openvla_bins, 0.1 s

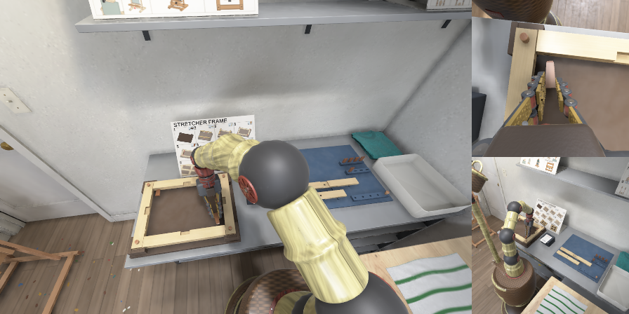R -90 243 791, 12 88 46, -95 24 -20, 19. Base. Camera 1615, 0 -66 -75

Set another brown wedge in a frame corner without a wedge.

129 129 127 127 126 127 0 128 128 128
